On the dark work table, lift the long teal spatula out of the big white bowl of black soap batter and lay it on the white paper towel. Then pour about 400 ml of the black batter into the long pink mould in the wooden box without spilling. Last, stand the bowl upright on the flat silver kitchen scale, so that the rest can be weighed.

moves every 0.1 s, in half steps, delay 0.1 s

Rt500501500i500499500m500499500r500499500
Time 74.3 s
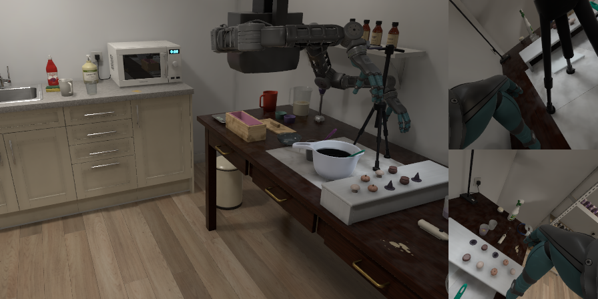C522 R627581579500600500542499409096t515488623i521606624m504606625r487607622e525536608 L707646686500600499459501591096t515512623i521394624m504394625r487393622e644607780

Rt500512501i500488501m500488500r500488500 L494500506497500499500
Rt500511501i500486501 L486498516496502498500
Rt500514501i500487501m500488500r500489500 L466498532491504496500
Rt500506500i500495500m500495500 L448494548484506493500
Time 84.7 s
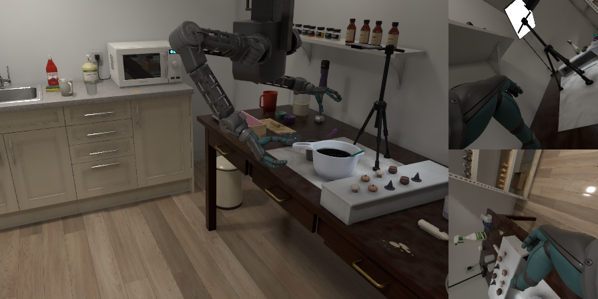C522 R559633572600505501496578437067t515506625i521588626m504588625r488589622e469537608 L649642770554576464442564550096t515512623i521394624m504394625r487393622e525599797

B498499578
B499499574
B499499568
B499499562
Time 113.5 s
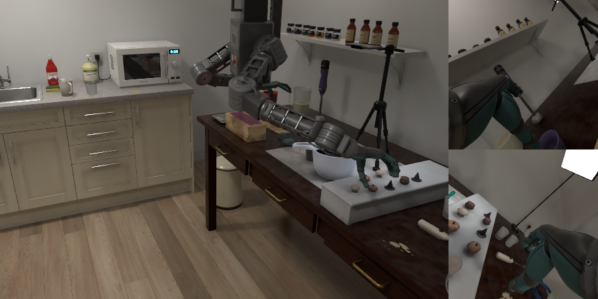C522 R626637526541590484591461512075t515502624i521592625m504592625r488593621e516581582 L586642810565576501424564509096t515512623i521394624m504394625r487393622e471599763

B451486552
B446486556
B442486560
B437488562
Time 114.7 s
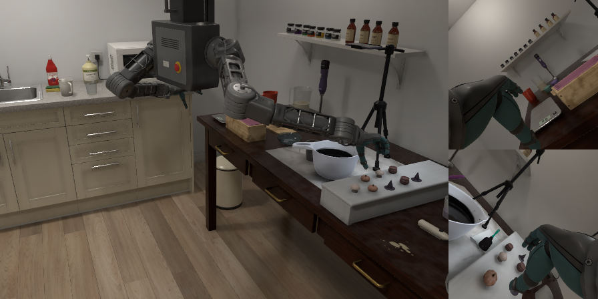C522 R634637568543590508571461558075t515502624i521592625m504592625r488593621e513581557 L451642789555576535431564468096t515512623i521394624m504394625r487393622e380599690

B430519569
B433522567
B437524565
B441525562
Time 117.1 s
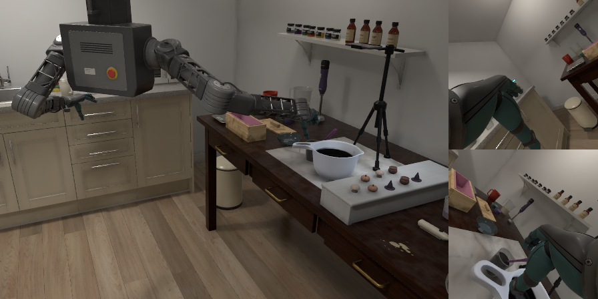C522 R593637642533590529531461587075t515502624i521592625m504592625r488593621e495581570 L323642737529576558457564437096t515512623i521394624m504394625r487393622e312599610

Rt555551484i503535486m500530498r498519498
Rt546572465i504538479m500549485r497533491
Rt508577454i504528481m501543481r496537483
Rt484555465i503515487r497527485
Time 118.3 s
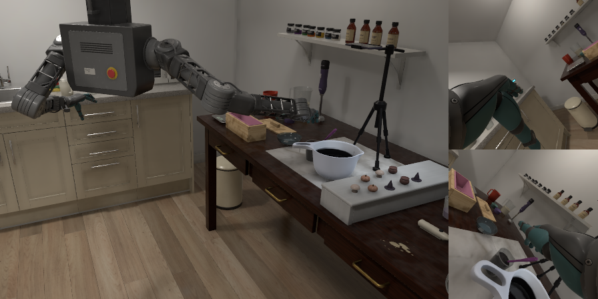C522 R593637642533590529531461587000t561599578i523585608m505590615r486587611e495581570 L323642737529576558457564437096t515512623i521394624m504394625r487393622e312599610

Rm500496497
Rm500498498
R501508502
R499518503
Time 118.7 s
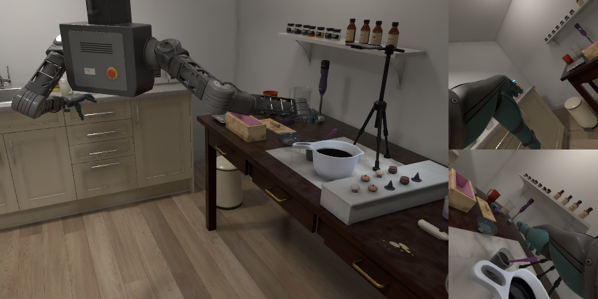C522 R593637642533590529531461587000t564596580i523580605m505584611r487579606e495581570 L323642737529576558457564437096t515512623i521394624m504394625r487393622e312599610

R498536508
R497554511
R498566513
R498570513
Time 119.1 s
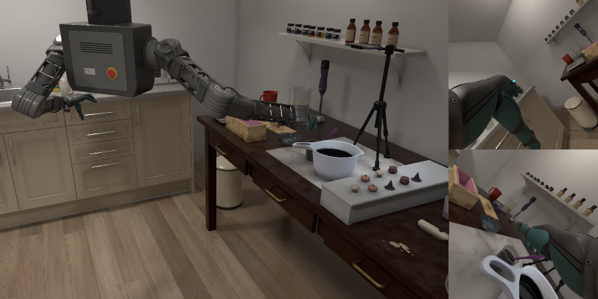C522 R593646644532590529531461587000t564596580i523580605m505584611r487579606e495585572 L323642737528576558457564437096t515512623i521394624m504394625r487393622e312599610

R499566510
R499560505
R498552501
R499548498
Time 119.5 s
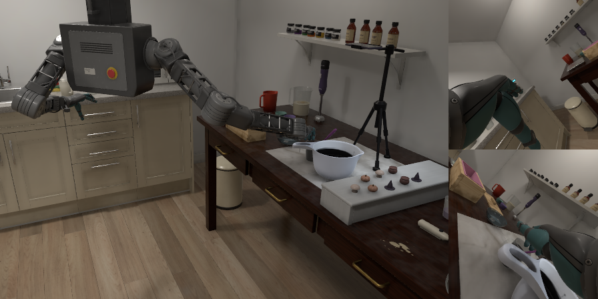C522 R593659646532590529531461587000t564596580i523580605m505584611r487579606e495594578 L323642737528576558457564437096t515512623i521394624m504394625r487393622e312599610

R501542497
R500538496
R498528492
R494520487e498504501
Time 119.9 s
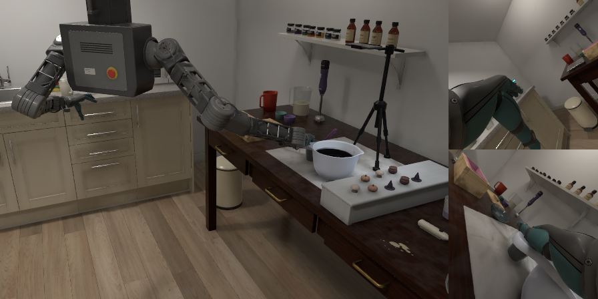C522 R592667646532590530530460586000t564597579i523580605m505584611r487579606e495600582 L323642737529576558457564437096t515512623i521394624m504394625r487393622e312599610

R495518484497500499500
R498514485t500498502
R500510488t500497503
hold
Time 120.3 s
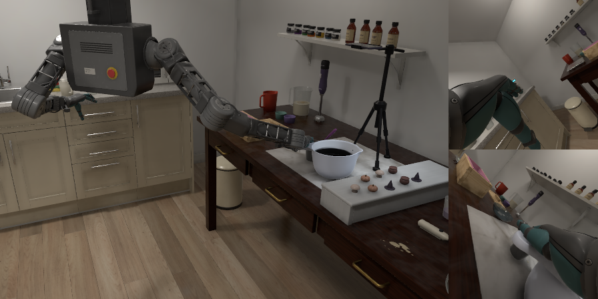C522 R591668645532590530530460587000t566597577i523580605m505584611r487579606e494600582 L323642737529576558457564437096t515512623i521394624m504394625r487393622e312599610

Rt498498504
Rt497499504
Ri500494497m500493497r500493497
Rt498500502i500487493m500486492r501486492
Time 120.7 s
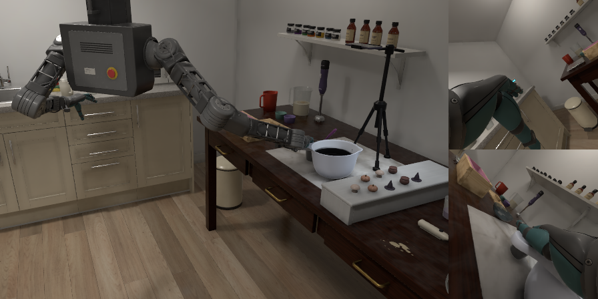C522 R591668645532590530530461587000t566596578i523580605m505584611r487578605e494600581 L323642737529576558457564437096t515512623i521394624m504394625r487393622e312599610

Ri500488493m500486492r501487492
Ri499489492m500487491r501488491
Ri499491491m500489490r500490490
Ri500492490m500490489r500500501
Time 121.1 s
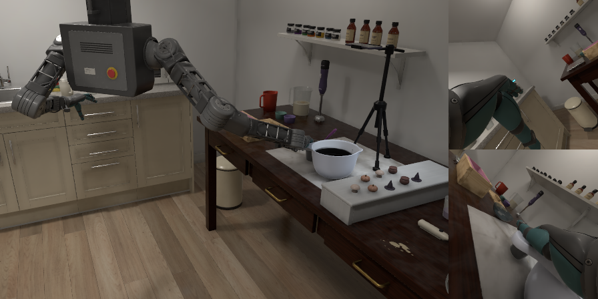C522 R591668645532590530530461587000t566596578i522565595m505566600r488562595e494600581 L323642737529576558457564437096t515512623i521394624m504394625r487393622e312599610

Ri500493490m500492489r500503503
Ri500494490m500494489
Ri500494490m501494488r500501501
Ri500496494m500493488
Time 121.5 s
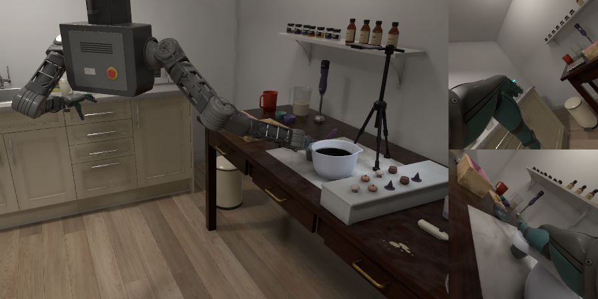C522 R591668645532590530530461587000t566596578i522555582m505556585r488563596e494600581 L323642737529576558457564437096t515512623i521394624m504394625r487393622e312599610

Ri500500499m500497495r500498498
Ri500500499
Rm500500499r500497497
Ri500499498r500496497
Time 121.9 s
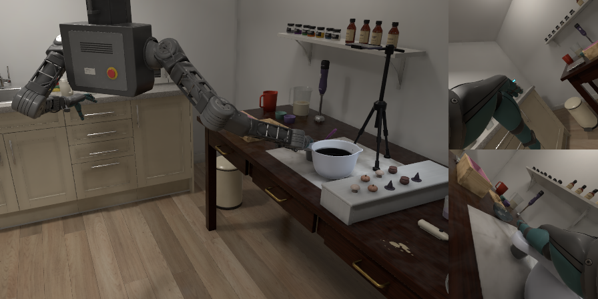C522 R591668645532590530530461587000t566596578i522553579m505552578r488562595e494600581 L323642737529576558457564437096t515512623i521394624m504394625r487393622e312599610

Ri500499497m500499497r500496496
Rm500499497r500496496
Ri500499497m500499496r500496496
Ri500499497
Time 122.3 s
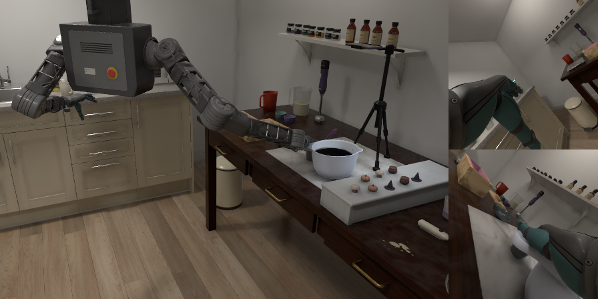C522 R591669645531590530530461587000t566596578i522551576m505550575r488559591e494600582 L323642737529576558457564437096t515512623i521394624m504394625r487393622e312599610

Ri500499497m500500497r500497497
Ri500499497m500500497
R502508492497502499500i500499497m500500497r500498497
R502506492494504501500i500499497m500500497r500498497
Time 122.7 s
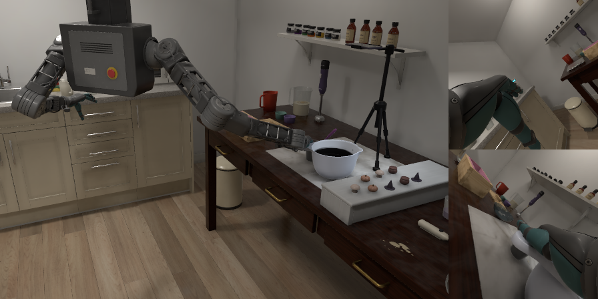C522 R591669645531590530530461587000t566596578i522550573m505550572r488557589e494600582 L323642737529576558457564437096t515512623i521394624m504394625r487393622e312599610

R501504490488506503500i500499497m500500497r500498497
R501502490480508505500i500500497m500500497r500498497
R500502493476508507500i500500497m500500497r500498497
R501500495474508507500i500500497m500500497r500498497
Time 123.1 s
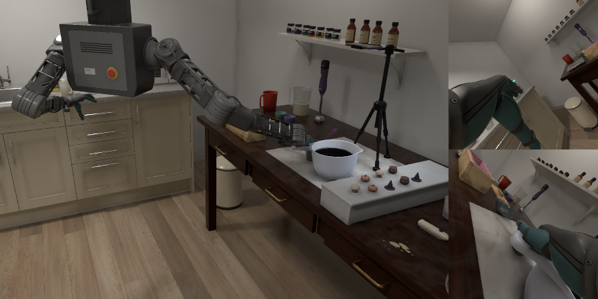C522 R591668644528594519534472590000t566596578i522549570m505550569r488556586e498594580 L323642737529576558457564437096t515512623i521394624m504394625r487393622e312599610

R501498497474508507500i500500497m500500497
R501496497476508507500i501500497m500500497r500498497
R500488500483506503500i501500497m500500497
R499478503490504499500i500500497m500500497
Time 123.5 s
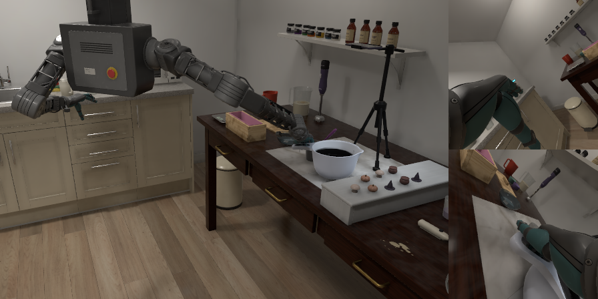C522 R591668642522598502540490591000t566596578i523549568m505550567r488555586e507578580 L323642737529576558457564437096t515512623i521394624m504394625r487393622e311599610

R501468506494502494500i500500497m500500497
R505458509497500490500i500500497
R509454506
R508454502497498488500i500500497r500498494
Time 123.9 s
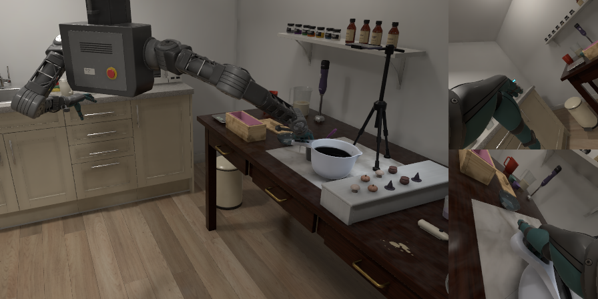C522 R590662643520598500540492591000t564598575i523549566m505549567r488554589e509571580 L322642737528576558457564437096t515512623i521394624m504394625r487393622e311599610

R509454499
R506466499
R508480498494500490500i500500497
Rm500501496r499498494
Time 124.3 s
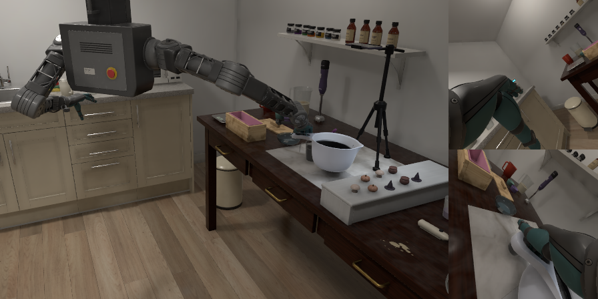C522 R591655643522598501540491591000t565598575i523549566m505549567r489554589e508567578 L322642737528576558457564437096t515512623i521394624m504394625r487393622e311599610

hold
hold
R507492496
hold
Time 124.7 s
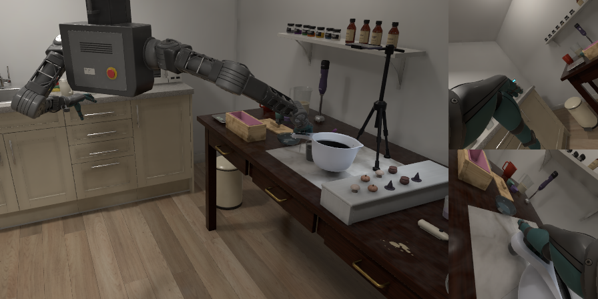C522 R591655643522598500539491591000t564598575i523549565m505549567r489553588e508567578 L322642737528576558457564437096t515512623i521394624m504394625r487393622e312599610

hold
hold
R504488495
R501480495495498489500
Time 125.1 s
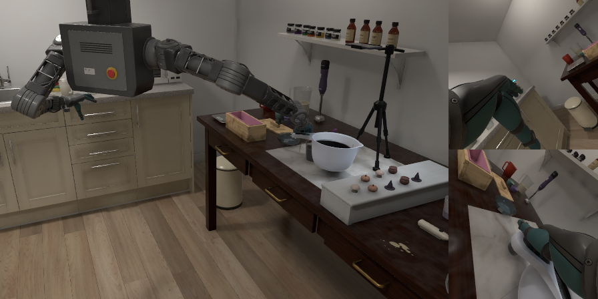C522 R591655643522598500539491591000t564598575i523549565m505549567r489553588e508566578 L322642737528576558457564437096t515512623i521394624m504394625r487393622e312599610

R497466490495496489500
R490454487495496489500
R484440486498494489500r499498493
R477428489498492489500
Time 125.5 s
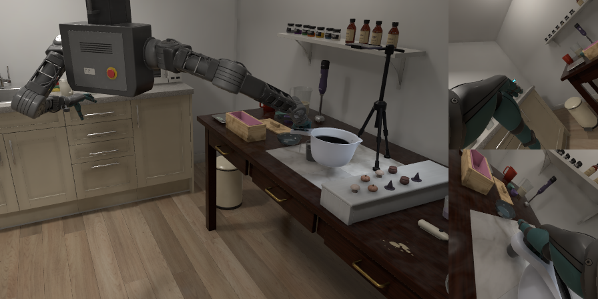C522 R588649642523597502537490592000t564599575i523549565m505549567r489553589e505565574 L322642737528576558457564437096t515512623i521394624m504394625r487393622e312599610

R467418492498490489500
R458410500497490488500i500500497m500501496
R450410510498490489500e457448463
R443416521498488489500e460446473
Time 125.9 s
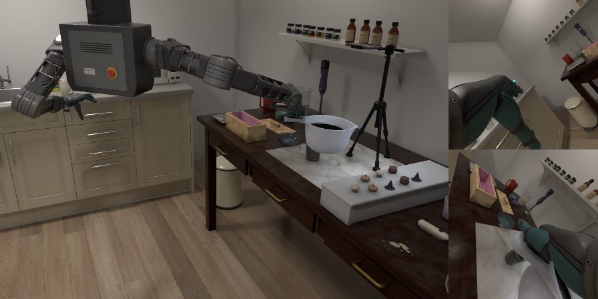C522 R580633641524597505530487594000t564599575i522549565m505549567r488553588e497560567 L322642737528576558457564437096t515512623i521394624m504394625r487393622e312599610

R437428536498490489500m500501496
R436442548497494490500
R436454565497496490500m500501496
R439468572
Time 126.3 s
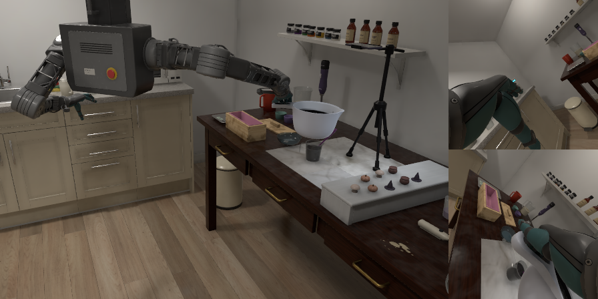C522 R566621650524597507525487596000t564599575i522549565m505549566r488552588e491551563 L322642737528576558457564437096t515512623i521394624m504394625r487393622e311599610

R441480583498500492500e526432531
R442490589498502492500e536458536
R445498594498504492500r500499494e540504527
R450500594497506488500e543546528
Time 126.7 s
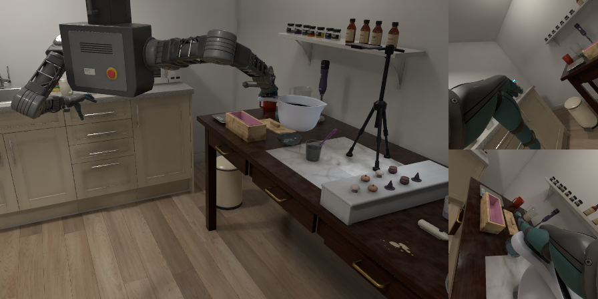C522 R553619668523597507526487596000t564599575i522549565m505548566r488552588e497540568 L322642737528576558457564437096t515512623i521394624m504394625r487393622e311599610

R455500595495508484500e549564534
R456498597495508484500e555562548
R454496601496506486500e563550565
R451500600495506489500m500501496r500499494e566538582
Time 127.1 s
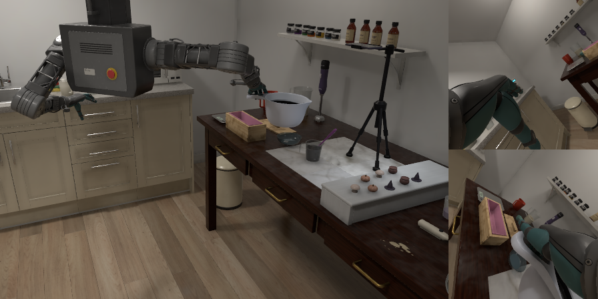C522 R542622688525597505531487594000t564599575i522549565m505548566r488552588e508549577 L322642737528576558457564437096t515512623i521394624m504394625r487393622e311600610

R449502601495506489500
R448508599495508489500
R449506601495508489500
R448504602495508489500i500500497
